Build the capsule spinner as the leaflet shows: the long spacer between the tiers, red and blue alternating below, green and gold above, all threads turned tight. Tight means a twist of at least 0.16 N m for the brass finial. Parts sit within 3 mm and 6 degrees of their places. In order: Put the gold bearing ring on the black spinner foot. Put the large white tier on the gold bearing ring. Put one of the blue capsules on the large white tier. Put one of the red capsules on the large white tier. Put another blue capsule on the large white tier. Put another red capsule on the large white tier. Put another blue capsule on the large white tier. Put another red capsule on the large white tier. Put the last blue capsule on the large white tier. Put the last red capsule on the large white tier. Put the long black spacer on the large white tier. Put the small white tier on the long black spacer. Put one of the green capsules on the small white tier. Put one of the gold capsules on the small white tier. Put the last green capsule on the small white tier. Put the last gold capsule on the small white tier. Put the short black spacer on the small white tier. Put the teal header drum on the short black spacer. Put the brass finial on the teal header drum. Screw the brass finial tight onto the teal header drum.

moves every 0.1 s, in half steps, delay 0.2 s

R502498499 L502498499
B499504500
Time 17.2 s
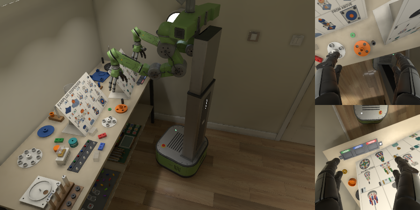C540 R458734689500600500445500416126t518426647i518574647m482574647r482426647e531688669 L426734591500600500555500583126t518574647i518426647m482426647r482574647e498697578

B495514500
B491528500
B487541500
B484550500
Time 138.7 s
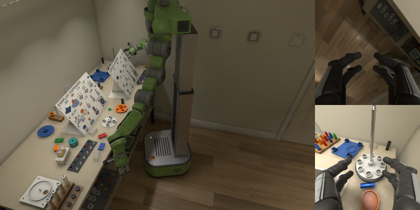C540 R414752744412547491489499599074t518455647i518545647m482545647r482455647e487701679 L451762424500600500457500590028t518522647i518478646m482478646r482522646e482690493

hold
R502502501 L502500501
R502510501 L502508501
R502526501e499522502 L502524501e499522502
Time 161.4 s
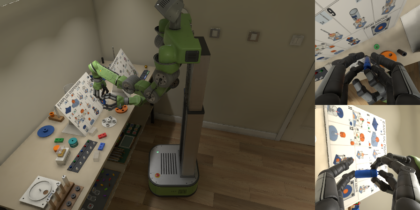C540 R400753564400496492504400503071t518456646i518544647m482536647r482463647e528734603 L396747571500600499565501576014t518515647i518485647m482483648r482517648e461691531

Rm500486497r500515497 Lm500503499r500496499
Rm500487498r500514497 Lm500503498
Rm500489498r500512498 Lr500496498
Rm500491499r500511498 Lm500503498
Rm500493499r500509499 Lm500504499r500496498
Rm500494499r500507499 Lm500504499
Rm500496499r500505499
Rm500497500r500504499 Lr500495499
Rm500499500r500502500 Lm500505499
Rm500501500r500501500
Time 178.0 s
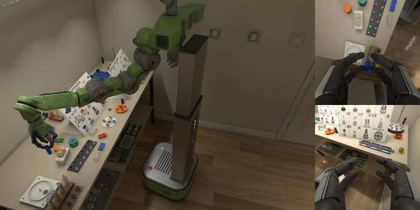C540 R537748697416554489487500599040t518472647i518528646m482528646r482472647e555693639 L355707436501600500600499491014t518515647i518485647m482485647r482515646e420657475

B509503413
B509503412
Lr500488497 B509502411
B508502410
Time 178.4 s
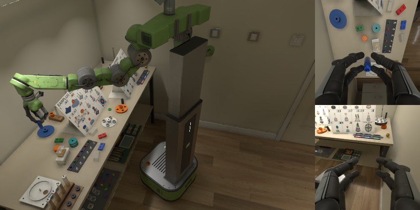C540 R571748691416554510512500599040t518472647i518528646m482528646r482472647e574693630 L330707483501600500594499466014t518515647i518485647m482485647r482515646e402657504

B508502410
Lr500488496 B509502412
B509502413
Lr500488495 B508503415
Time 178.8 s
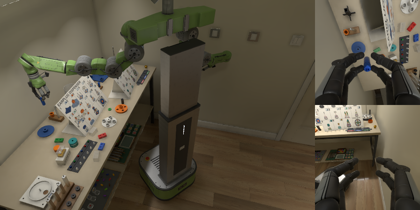C540 R603748676422554532537500593040t518472647i518528646m482528646r482472647e590693616 L317707537501600500582499443014t518515647i518485647m482485647r482515647e392657539

B508503417
B508502420
Lm500511495 B508502424
B507502428
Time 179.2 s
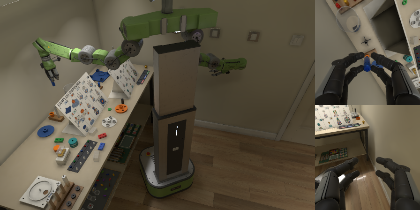C540 R628748655432554549558500581040t518472647i518528646m482528646r482472647e602693600 L317708588501600500567499425014t518515647i518485647m482484647r482515647e391657572

B506502432
Lr500489495 B506501437
B506502442
B505502447
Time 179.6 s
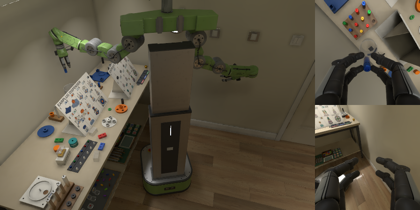C540 R645748633443554562573500568040t518472647i518528646m482528646r482472647e608693585 L327707629501600499550499414014t518515647i518485647m482484646r482515647e396657599

B504502452
B504501458
B504501465
Lm500512496 B503501472
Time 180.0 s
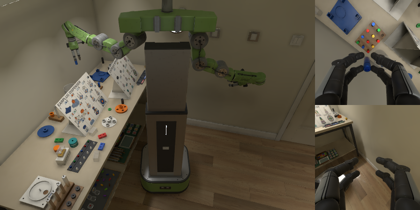C540 R654748616452554569582500557040t518472647i518528646m482528646r482472647e611693573 L339707657500600499538499407014t518515647i518485647m482484646r482515646e403657617

B502501478
B501500485
B501500492
B503500496
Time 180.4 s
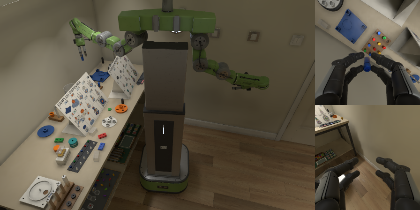C540 R658748608457554572586500551040t518472647i518528646m482528646r482472647e611693568 L346707670500600499531499405014t518515647i518485647m482484646r482515646e407657626

Lm500512496 B510501491
Lr500490496 B521501482
B533502472
B543502464
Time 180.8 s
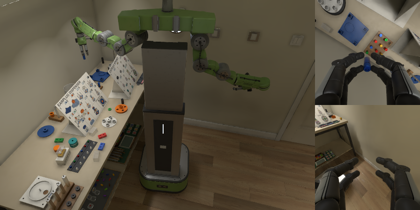C540 R659748606459553574587499549040t518472647i518528646m482528646r482472647e612693569 L349707677501600500529500404014t518515647i518485647m482484646r482515646e409657633

Lm500512497 B550501458
Lr500489496 B554501454
B556501453
B554502454
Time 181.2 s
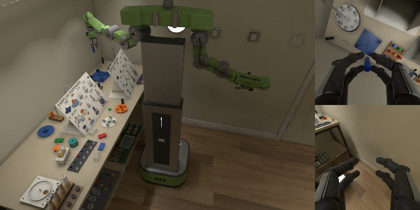C540 R666748610468554578592500538040t518472647i518528646m482528646r482472647e615693577 L366708717501600499517499402014t518515647i518485647m482485647r482516646e421657664

B549501457
B542501462
Lm500512495 B534501470
B524501480
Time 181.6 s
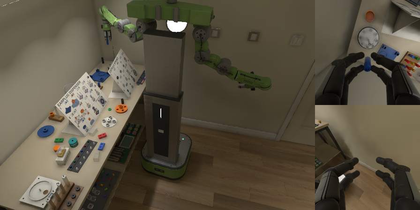C540 R674748612478554581596500527040t518472647i518528646m482528646r482472647e619693585 L390708755500600499505499400014t518515647i518485647m482485647r482515646e437657695

B512501490
hold
Lm500511495
hold
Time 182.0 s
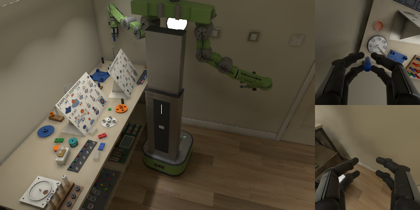C540 R677748612481554582597500523040t518472647i518528646m482528646r482472647e620693587 L398708766500600499501499400014t518515647i518485647m482485647r482516646e443657704

hold
hold
hold
hold
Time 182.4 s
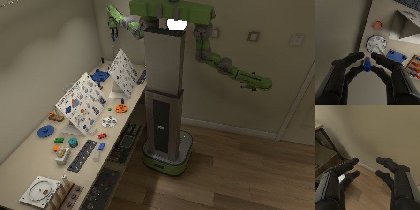C540 R676748611481554582597500523040t518472647i518528646m482528646r482472647e620693588 L397707765500600500501500400014t518515647i518485647m482485646r482516646e443657704

hold
hold
hold
hold
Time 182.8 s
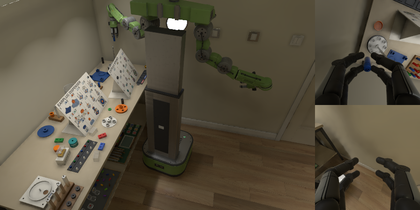C540 R676748612481554582597500523040t518472647i518528646m482528646r482472647e620693588 L398707765500600499501499400014t518515647i518485647m482485646r482516646e443657704

Lr500488496
hold
hold
hold
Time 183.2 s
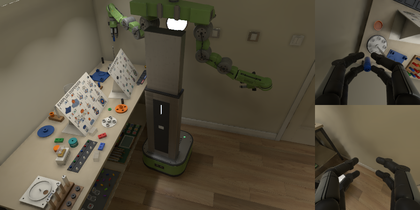C540 R676748612481554582597500523040t518472647i518528646m482528646r482472647e620693588 L397707765500600499501499400014t518515647i518485647m482485646r482516646e443657705

L501500496
L506514493
L511534491
L520562487
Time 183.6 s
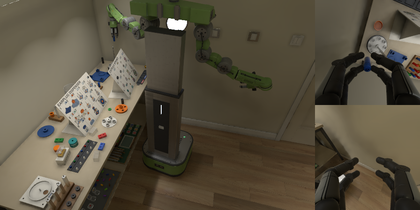C540 R676748612481554582597500523040t518472647i518528646m482528646r482472647e620693588 L398708765500600500501500400014t518515647i518485647m482485646r482515647e443658704

L525584484500498500500
L528596481m500511496
L527598479
L523600478
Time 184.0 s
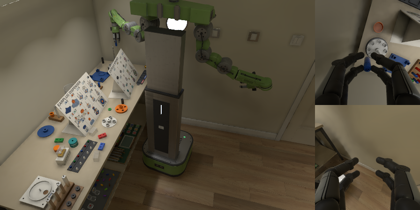C540 R676748612481554582597500523040t518472647i518528646m482528646r482472647e620693588 L403724762500600499502499400014t518515647i518485647m482485646r482515647e447670701

L515602475502498501500
L510602474
L506598473
L504578478
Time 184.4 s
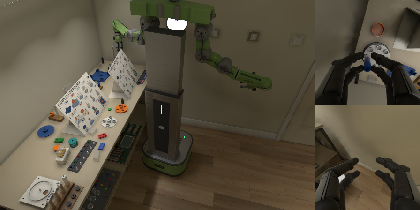C540 R676748612481554582597500523040t518472647i518528646m482528646r482472647e620693588 L406746758500600500503500400014t518515647i518485647m482485646r482515647e451682696

L502552486
L502526492
L502510494
hold
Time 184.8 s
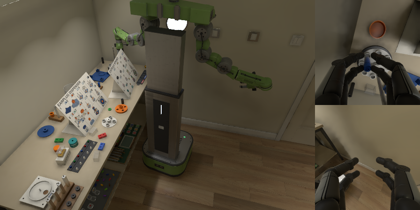C540 R676748612481554582597500523040t518472647i518528646m482528646r482472647e620693588 L407758755500600500503500400014t518515647i518485647m482485646r482515647e452687693

hold
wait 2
L498504499
L498506499
L500508500
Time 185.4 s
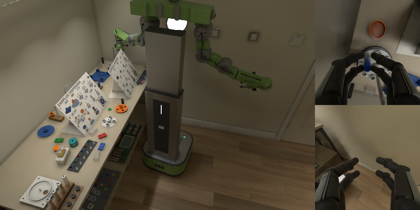C540 R676748612481554582597500523040t518472647i518528646m482528646r482472647e620693588 L407758755500600500503500400014t518515647i518485647m482485646r482515647e452688693

L500510500
L501514498
L499516498m500510496
L501518498
